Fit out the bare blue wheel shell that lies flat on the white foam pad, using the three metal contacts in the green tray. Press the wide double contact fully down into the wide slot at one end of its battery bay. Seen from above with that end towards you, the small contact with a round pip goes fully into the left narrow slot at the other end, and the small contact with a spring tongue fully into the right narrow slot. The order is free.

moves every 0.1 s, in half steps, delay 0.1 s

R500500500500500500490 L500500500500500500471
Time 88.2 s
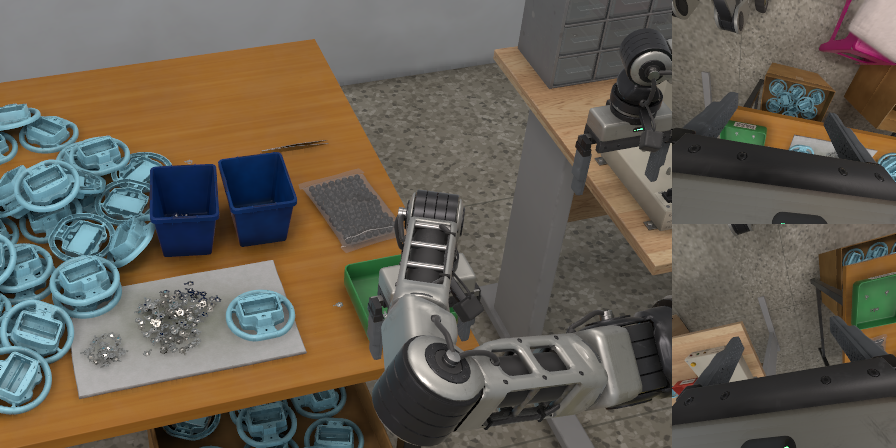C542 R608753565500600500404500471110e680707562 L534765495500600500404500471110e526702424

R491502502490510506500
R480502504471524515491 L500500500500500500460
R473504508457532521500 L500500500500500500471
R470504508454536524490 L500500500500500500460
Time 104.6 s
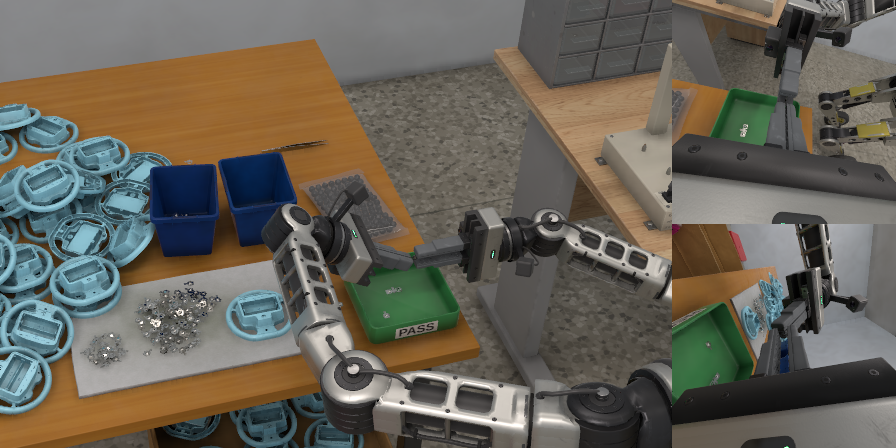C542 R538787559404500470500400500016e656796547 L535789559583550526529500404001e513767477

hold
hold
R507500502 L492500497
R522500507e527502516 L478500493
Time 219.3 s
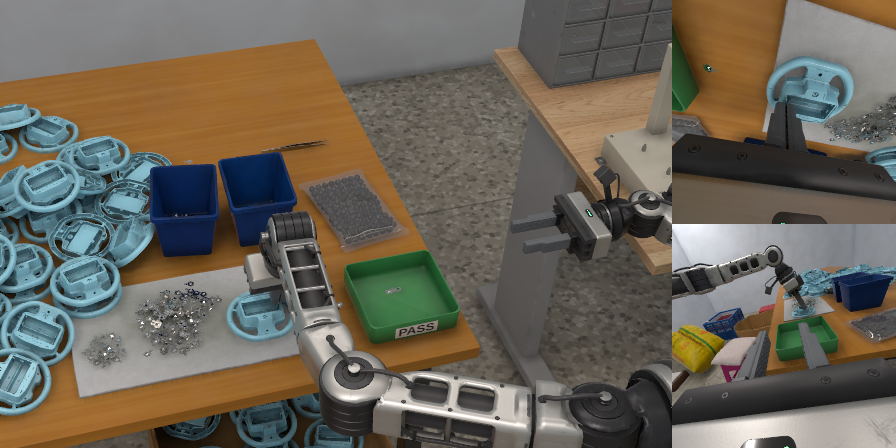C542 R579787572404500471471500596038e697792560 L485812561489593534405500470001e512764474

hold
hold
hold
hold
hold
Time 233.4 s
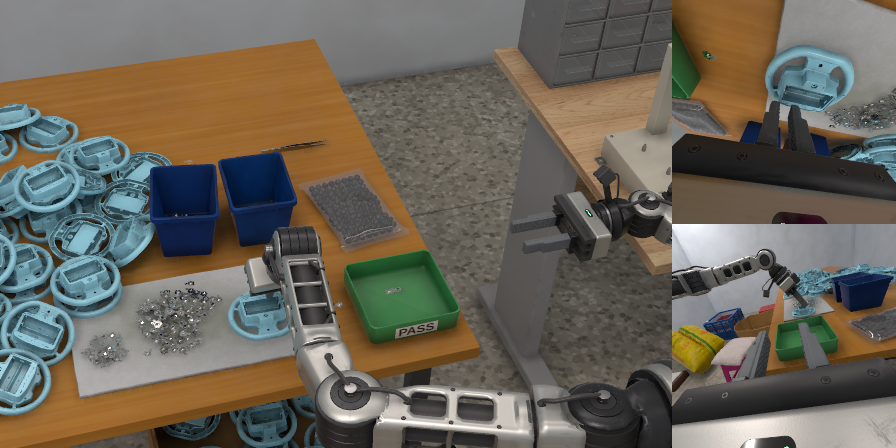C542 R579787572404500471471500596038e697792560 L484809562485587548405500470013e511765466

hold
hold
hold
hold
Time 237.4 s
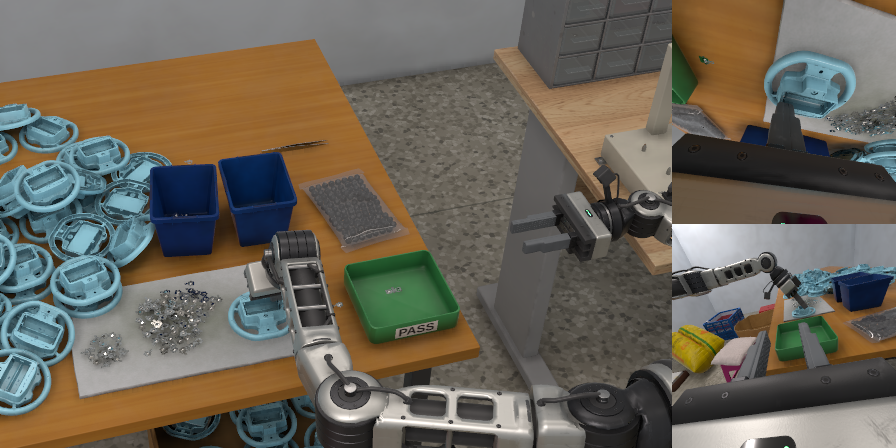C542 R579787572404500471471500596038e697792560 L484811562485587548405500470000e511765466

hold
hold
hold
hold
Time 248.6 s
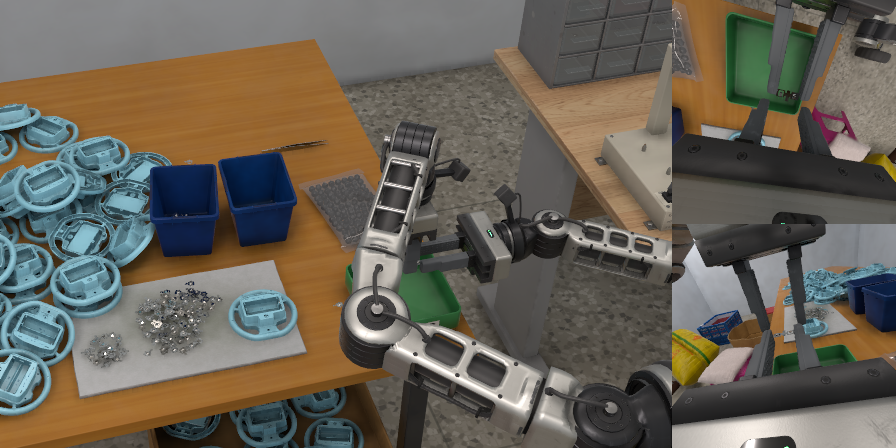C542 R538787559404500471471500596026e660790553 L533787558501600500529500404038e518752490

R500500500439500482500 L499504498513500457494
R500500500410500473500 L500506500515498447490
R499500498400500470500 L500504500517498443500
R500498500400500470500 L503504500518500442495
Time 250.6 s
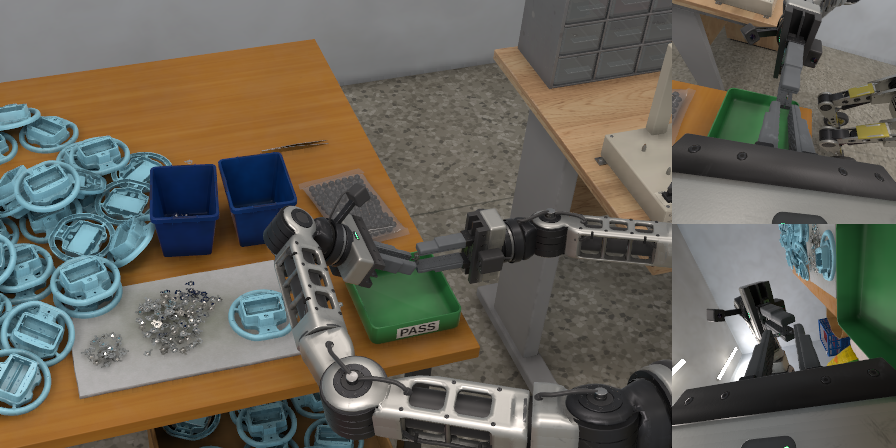C542 R538787559404500471500600500026e661781557 L536789558583550525529500404012e513770477

hold
hold
L501500502500500500488
hold
hold
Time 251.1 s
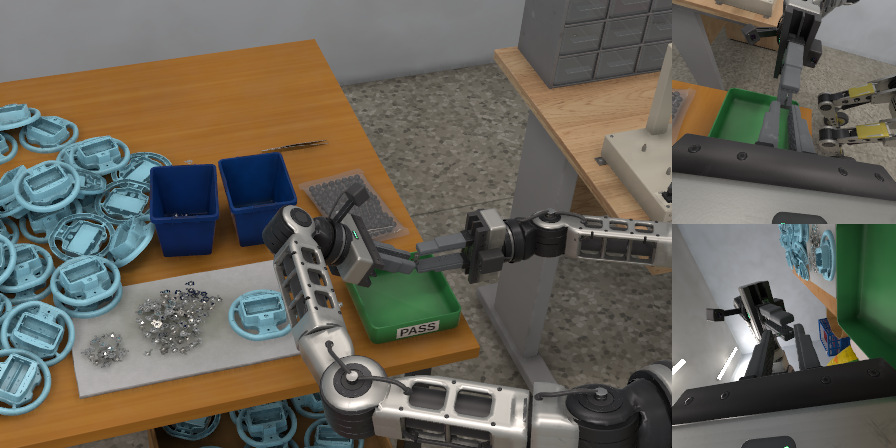C542 R538787559404500471500600500026e661781557 L536789559583550525529500404004e513770477

hold
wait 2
R500500500500500500512
hold
hold
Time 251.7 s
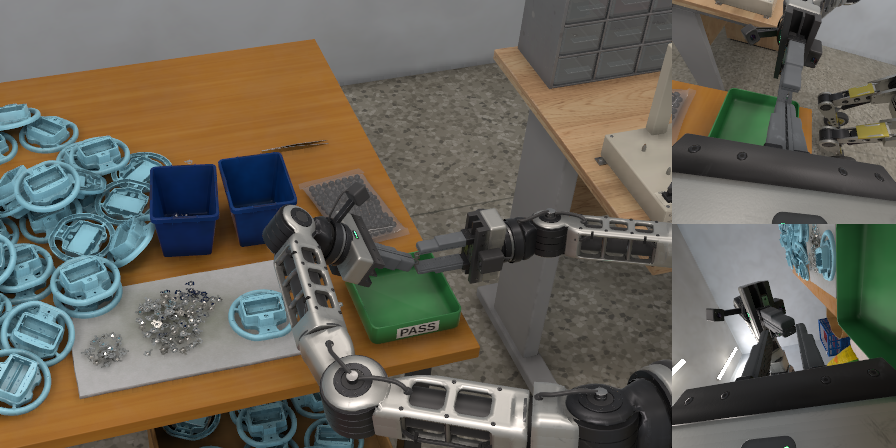C542 R538787559404500471500600500038e661781557 L536789559583550525529500404001e513770477

hold
R507500502 L492500497
R521500506 L478500493
R537500513500500500503 L464500492502504506500e501488507
R553500518 L458502491506510513500
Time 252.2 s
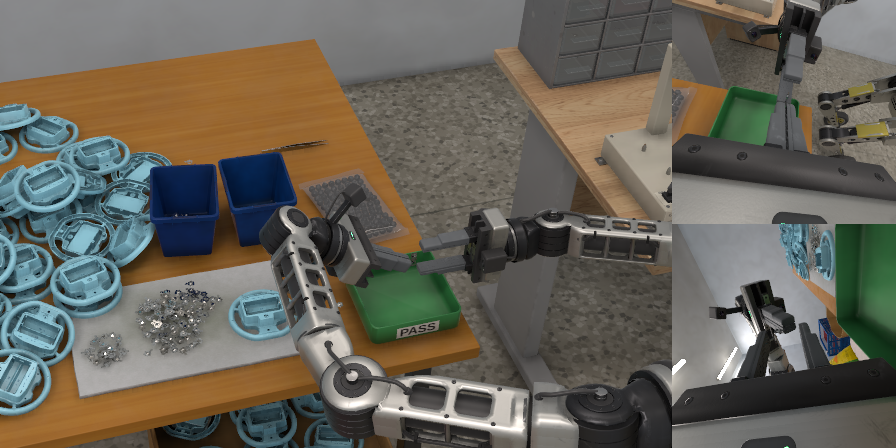C542 R541787560404500471500600500038e665781559 L533789558583550525529500404001e513769477

R574500523500500500507 L454504495513518524500
R594500529 L446508499517528535500
R610498534500500500506 L442508500522534544500
R614498536 L440508502524536546500
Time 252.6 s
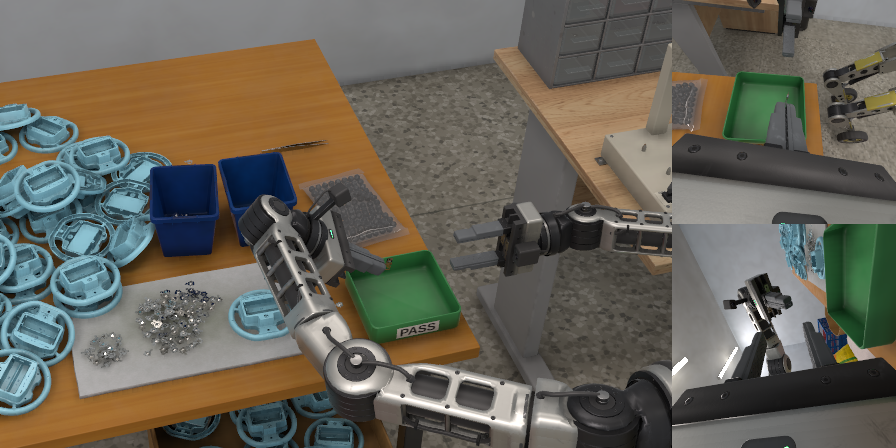C542 R559787566404500471500600500053e684781564 L522790557575564519512515402001e515765485

R614498536500498500507 L439510500524538546500
R614498536 L440510502524538548500
R589498526 L439508500525536547500
R542500511 L439508500525536547500
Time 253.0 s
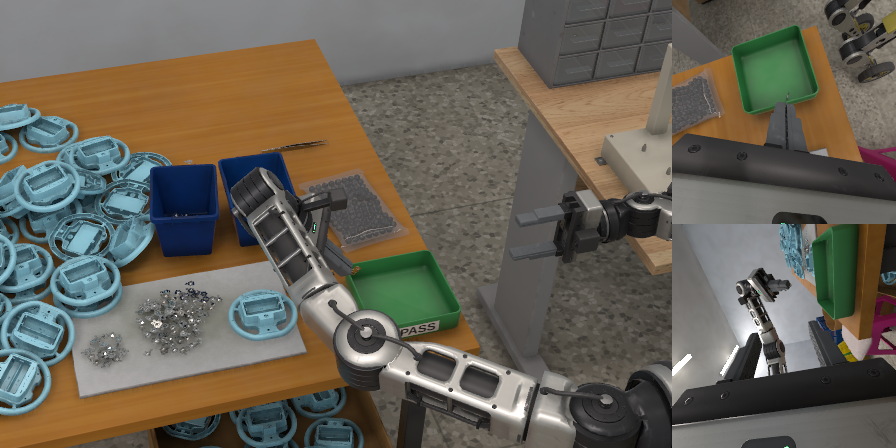C542 R580787573404500471500600500060e701780564 L510792557557581514482529406001e517761489

R507500502 L438512501524536546500
L438510501524536546500
L439508500525536547500e485492465
R500500500 L439508500525536547500
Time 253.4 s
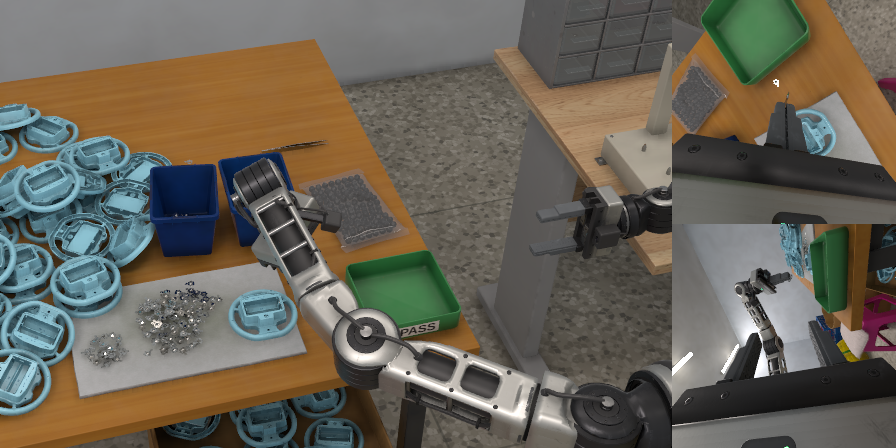C542 R586787574404500471500600500060e705780563 L497794557531593518447533422001e516759487

L439508500524536546500
L440510502524536546500
L440510502524536546500
L442510500524534543500
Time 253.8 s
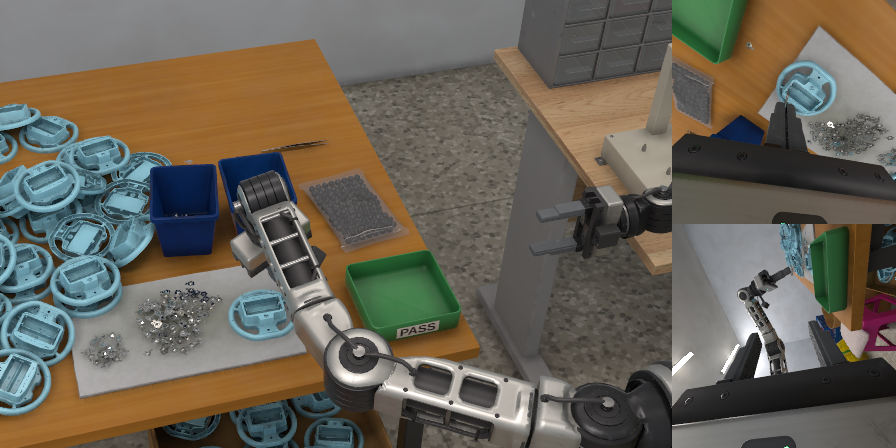C542 R586787574404500471500600500060e705780563 L484795557504595531419521446001e513759477

L450516501520530538500
L462524499515522529500
L476534500510514518500
L487544501505506509500
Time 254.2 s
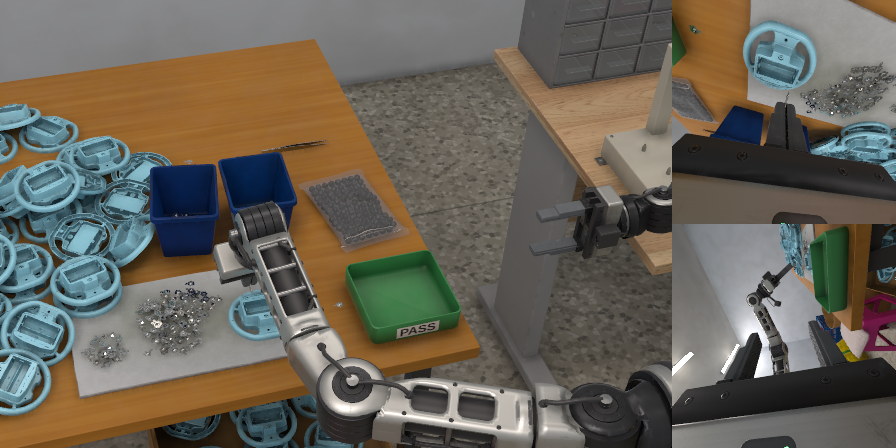C542 R586787574404500471500600500060e705780563 L473800557486588546405501468001e511763467

L497540500
L500526500500500500500
L500512500
hold
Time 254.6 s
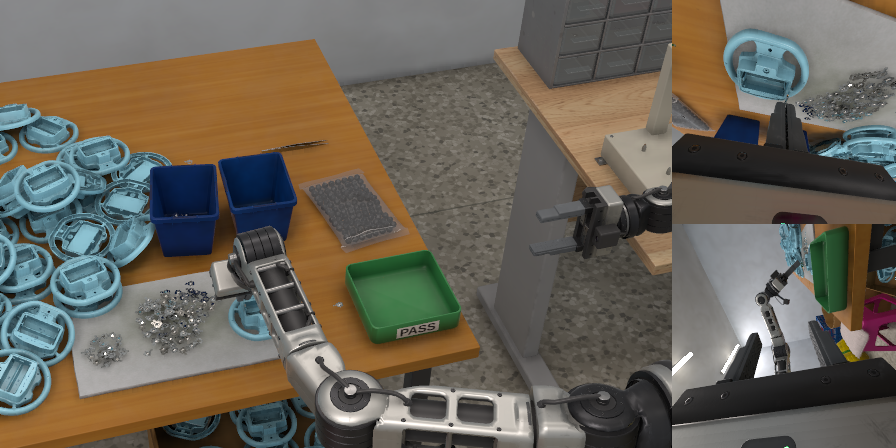C542 R586787574404500471500600500060e705780563 L472807557485587547405500470001e511765466

hold
hold
L503500500499502498500
L505504503496504498500
L505506503496504498500
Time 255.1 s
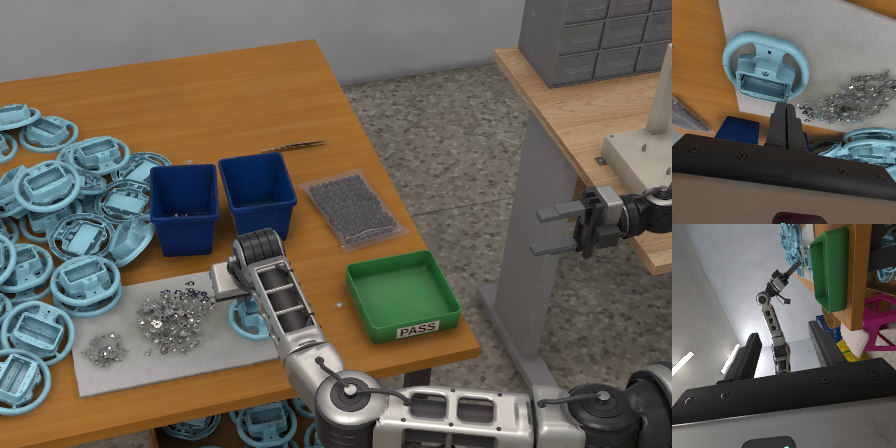C542 R586787574404500471500600500060e705780563 L472807557486587547404500471001e511765466

L504508502
L500508500
L497504500
L497502500
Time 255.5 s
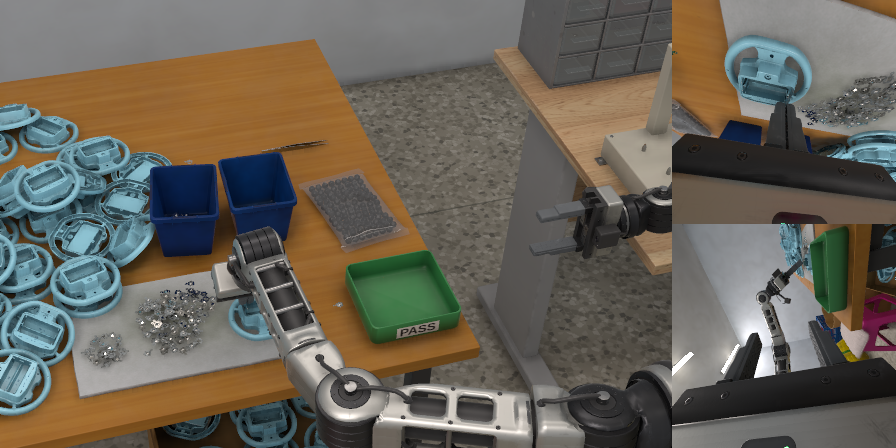C542 R586787574404500471500600500060e705780563 L473809558487588546404500472001e511765468

L499504498
L500506500
hold
hold
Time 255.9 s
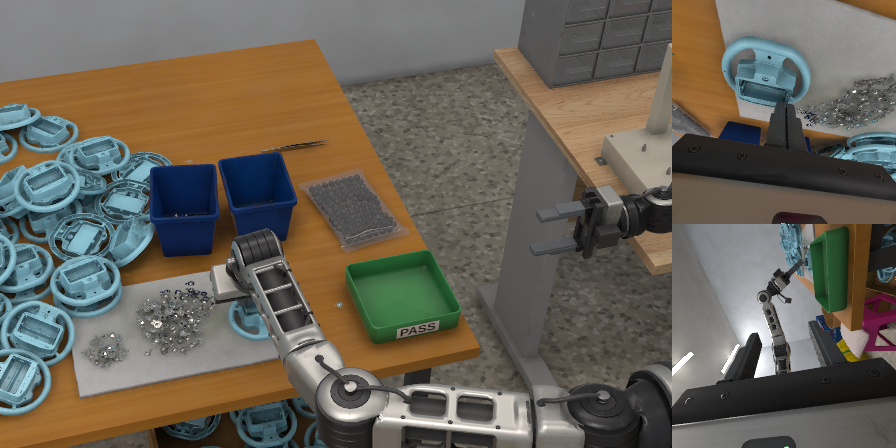C542 R586787574404500471500600500060e705780563 L472810557487588546404500472001e511765468

hold
L500516500
L500526500
L499518498
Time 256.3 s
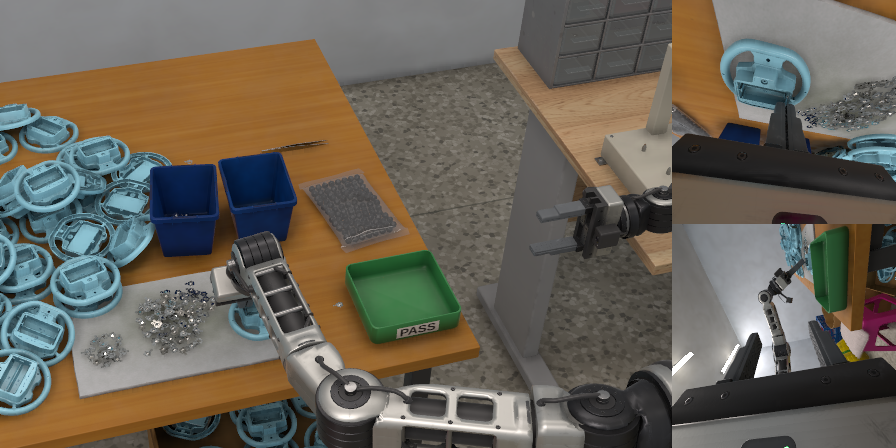C542 R586786574404500471500600500060e705780563 L472811558487588546404500472001e511766468

L499508498
L499504498
L499502498
L499500498
hold
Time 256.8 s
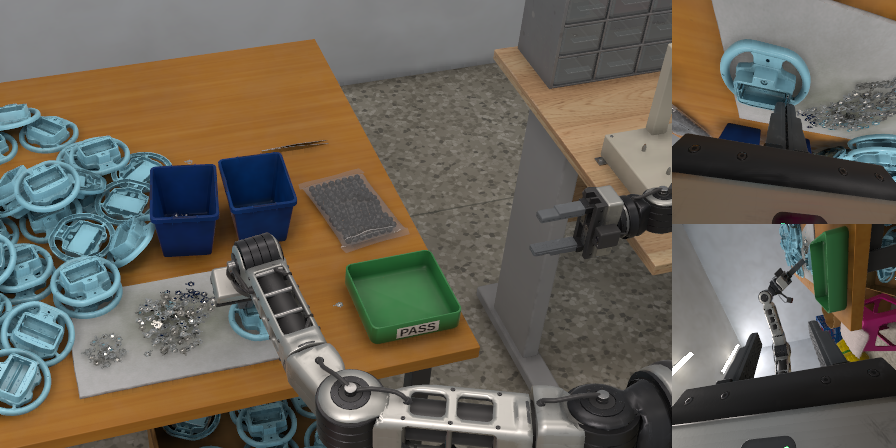C542 R586787574404500471500600500060e705780563 L472811557487588546404500472001e511766468

hold
hold
hold
hold
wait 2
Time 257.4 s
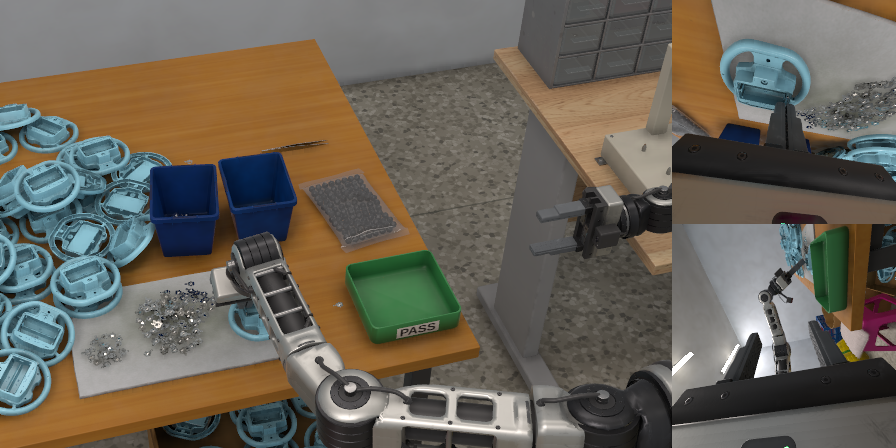C542 R586787574404500471500600500060e705780563 L472811557487588546404500472001e511766468

hold
hold
hold
hold
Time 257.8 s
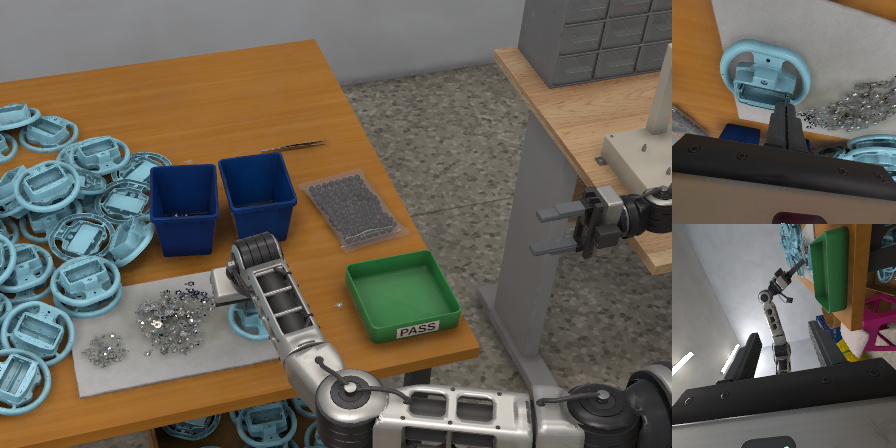C542 R586787574404500471500600500060e705780563 L472811557487588546404500472001e511766468

hold
hold
hold
hold
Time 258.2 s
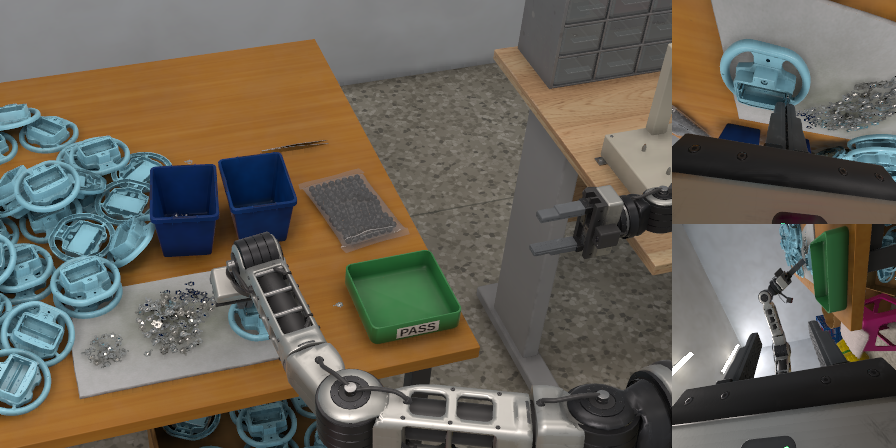C542 R586787574404500471500600500060e705780563 L472811557487588546404500472001e511766468

L500502500500500500512
hold
hold
hold
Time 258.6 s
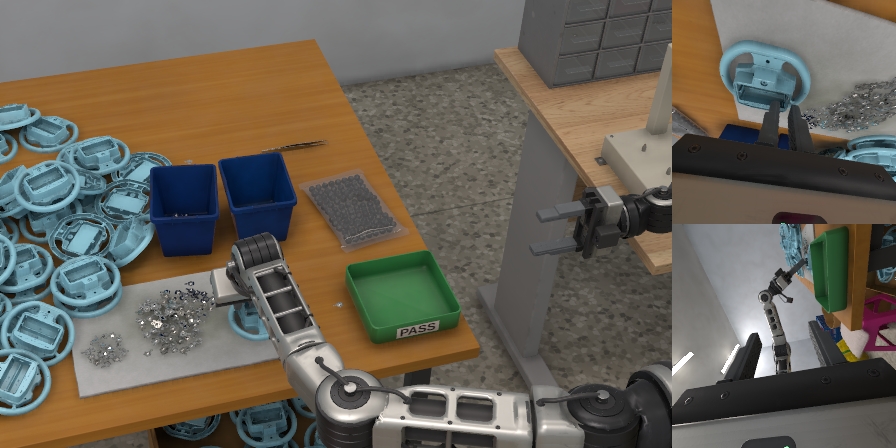C542 R586787574404500471500600500060e705780563 L472811557487588546404500472013e511766468

L500496500
L500492500504500502500
L502490499
L503494495503500500500
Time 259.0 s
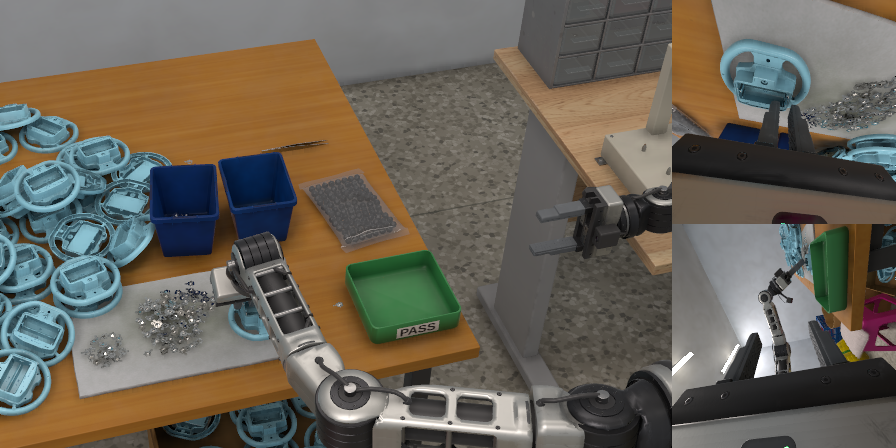C542 R586787574404500471500600500060e705780563 L472810557486587547404500472013e511766466

L503496495
L503498492
L503498492
hold
